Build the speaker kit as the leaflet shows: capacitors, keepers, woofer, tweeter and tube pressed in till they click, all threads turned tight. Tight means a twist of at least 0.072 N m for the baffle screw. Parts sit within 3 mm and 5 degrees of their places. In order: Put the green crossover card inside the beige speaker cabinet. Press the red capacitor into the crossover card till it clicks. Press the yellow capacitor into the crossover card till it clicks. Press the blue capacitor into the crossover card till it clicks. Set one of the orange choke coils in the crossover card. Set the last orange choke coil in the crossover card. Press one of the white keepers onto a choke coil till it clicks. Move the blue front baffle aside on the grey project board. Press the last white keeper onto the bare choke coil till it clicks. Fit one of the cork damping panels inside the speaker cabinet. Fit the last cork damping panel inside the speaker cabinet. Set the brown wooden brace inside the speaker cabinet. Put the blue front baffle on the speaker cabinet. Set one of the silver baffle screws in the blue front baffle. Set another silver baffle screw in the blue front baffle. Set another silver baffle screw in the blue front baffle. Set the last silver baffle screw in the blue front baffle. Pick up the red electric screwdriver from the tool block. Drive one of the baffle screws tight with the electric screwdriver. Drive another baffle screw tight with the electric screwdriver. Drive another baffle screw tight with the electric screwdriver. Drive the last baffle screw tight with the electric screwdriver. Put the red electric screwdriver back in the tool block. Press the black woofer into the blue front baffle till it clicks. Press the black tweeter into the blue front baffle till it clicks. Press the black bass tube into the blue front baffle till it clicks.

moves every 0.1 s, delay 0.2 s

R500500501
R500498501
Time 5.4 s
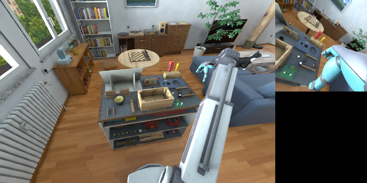C544 R616609409500600501503499600093t515490622i521603619m504605623r487605619l472601598e606569360

R500491501e500491500
R500483500e500483500
R500477500e500477500
R500473501e500474501
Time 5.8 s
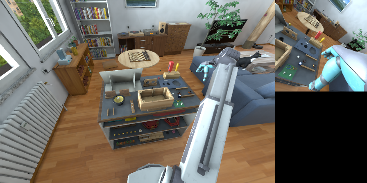C544 R618607411500600501503499600093t515490622i521603619m504605623r487605619l472601598e609568363

R500475501e500475501
R500477501e500476500
R500478501e500477500
R500478501e501478500
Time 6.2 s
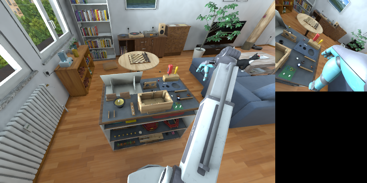C544 R618607411500600501502499600093t515490622i521603619m504605623r487605619l472601598e610569363

R500483501e500482500
R500491501
hold
hold
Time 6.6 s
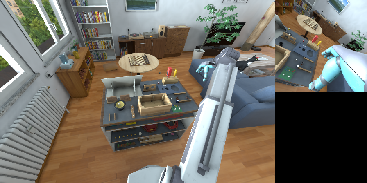C543 R617604414500600501502499600093t515490622i521603619m504605623r487605619l472601598e608565366

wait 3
Rm500499500
Ri498500500m500485501r500493502l500498501
Ri496500500m500461494r500464501l501481507
Ri495500500m501443477r501442485l504457503
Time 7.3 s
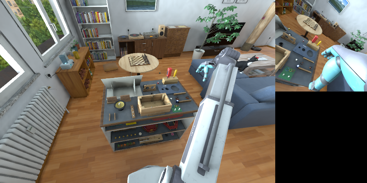C543 R616605414500600501502499600093t515490622i521603619m504605623r487605619l472601598e608565366

Rm502450466r503440464l509440482
Rm502471471r504463462l509453467
Rr503485473l507475471
Rm501497494r501498490l502495487
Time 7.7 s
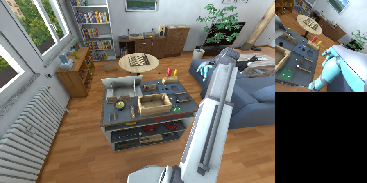C543 R616605414500600501502499600070t515490622i516603619m505547604r489547607l475557602e608565366

Rr500499494l502498494
R499506500500503499500t500504500i499497501
R497515500500508498500t500508500i499494502
R494523500499513498500t500510500i500491503r500499499
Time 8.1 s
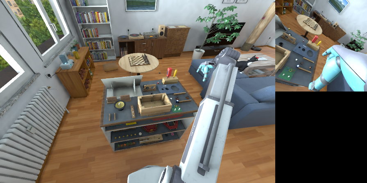C543 R616605414500600501502499600065t515490622i516603619m506536587r491533581l481533573e608565366

R492528500499517497500t500510500i500490503
R492532500499518496500t500506501i500494502m500500499r500499499
R492532500499518496500t501525499i501476502m500499496r500499496l501500497
R492532501499518496500t500501500i500499500m499500500r500500499l500501500
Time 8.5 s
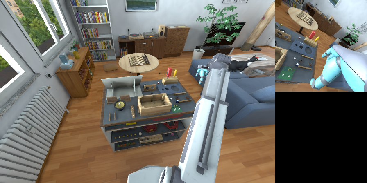C543 R615614414503600500520500598050t515500622i515594621m507536587r491532579l482532571e600573365

R492532501498518496500t500502499i500497500m500500501
R492531500498518497500t499491500i499509499
R492532500498519497500l501500501
R492532501498519497500t500497500
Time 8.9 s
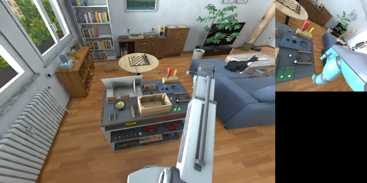C543 R611628414507600497545500589036t515510622i516585623m506536586r491531577l481532570e589585367

R492532501498518497500
R492531501497518497500
R493532500497518497500
R493532501497518497500
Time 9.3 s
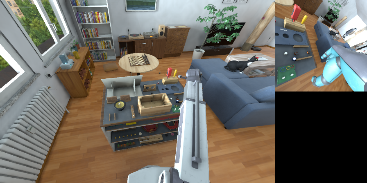C543 R608642413509599492568500573042t515506622i515589622m507536587r491532578l482532570e580597371

R493531501497518498500
R492529501497518499500
R492528500496519499500
R493527500496519498500
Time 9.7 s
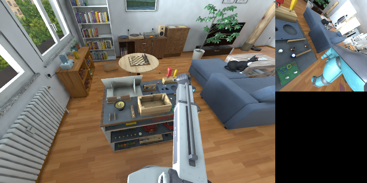C543 R605655413509598485585500552042t515506622i515589622m507536587r491531578l482532570e572608379

R494526501497518499500
R494530501497516499500
R495537501497515499500
R496542501497511500500
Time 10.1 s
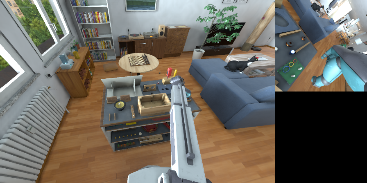C543 R601667413506597478597500526042t515506622i515589622m507536587r491531578l482532570e568618388

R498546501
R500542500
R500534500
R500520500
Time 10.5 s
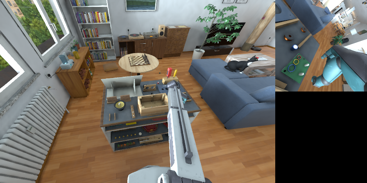C543 R600685413503596474599500511042t515506622i515589622m507536587r491532578l482532570e567634394

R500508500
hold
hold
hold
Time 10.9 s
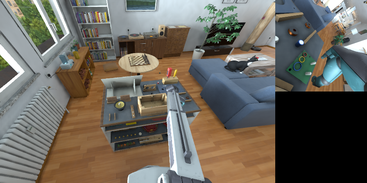C543 R600695412503596474599500511042t515506622i515589622m507536587r491531578l482532570e567642394

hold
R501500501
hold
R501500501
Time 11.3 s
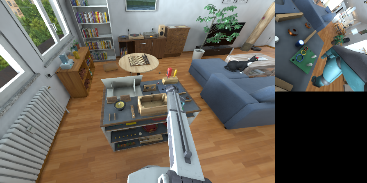C543 R600695412503597474599500511042t515506622i515589622m507536587r491531578l482532570e567642394

hold
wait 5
R506501504
R511502508500499500500
R513502508
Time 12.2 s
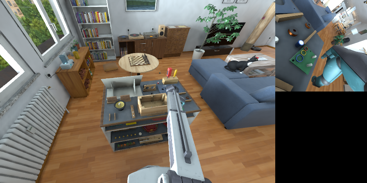C543 R600695413503597474599500511042t515506622i515589622m507536587r491531578l482532570e567642394

R511502506500499500500
R507501504
hold
hold
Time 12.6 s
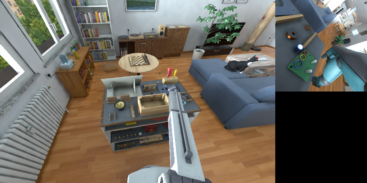C543 R605696416503596474599500512042t515506622i515589622m507536587r491531578l482532570e571643397

hold
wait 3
R500511500
R500522500500499500500
R501524501
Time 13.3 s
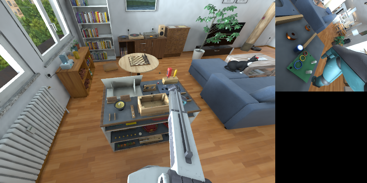C543 R605696416503597474599500512042t515506622i515589622m507536587r491531578l482532570e571643397

R501520501
R500512501
hold
hold
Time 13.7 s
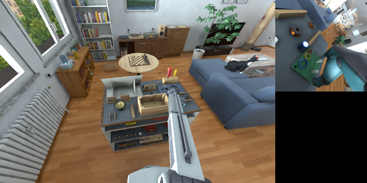C543 R605705416503597474599500513042t515506622i515589622m507536587r491531578l482532570e572650397

hold
Rt500505500i500496501
Rt500506500i500495501
hold
Rt500501499i500495500
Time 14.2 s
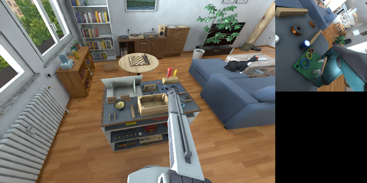C543 R605706416503597474599500513041t515507622i515588622m507536587r491531578l482532570e571651397

Ri500495500
Rt499500500i500495500
Rt500502500i500499500
Rt500503500
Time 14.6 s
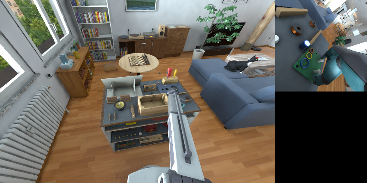C543 R605706416503597474599500513033t515511622i515581623m507536587r491531578l482532570e571651397

Rt500504500
Rt500504500
hold
R501500500t500504500i500493500
Rt501511498i501484499m500499496r500499496l501500497
Rt502520496i502477497m500498496l502499496
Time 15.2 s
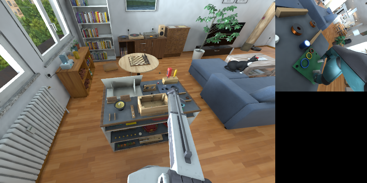C543 R605706416503597474599500513029t515515622i515581623m507536587r491531578l482532570e571651397

Rt502521495i502478497m500498496r500499496
Rt502523495i503478497m500498496r500499496l502500496
Rm500498496r500499496l501499496
Ri502477497m500499496r500499496l501499496
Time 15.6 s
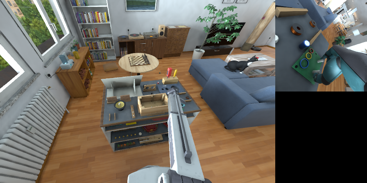C543 R605706416503597474599500513026t515515622i515577623m507534582r491530574l483531566e572651397

Rm500499496r500499496l501500496
R500494500t502522495m500499496r500499496l501500496
R500482500m500499496r500499496
R500468501m500499496r500500496l500500497
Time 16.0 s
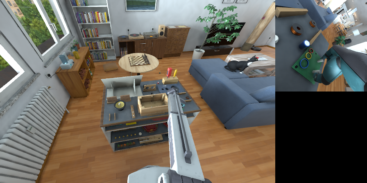C543 R605706416503597474599500513024t515516622i515577623m507533577r492529570l483531561e572651397

R500458501m500500496r500500496
R499453500
R497450501t501522495m500501498r500500497
R488453502501500500500
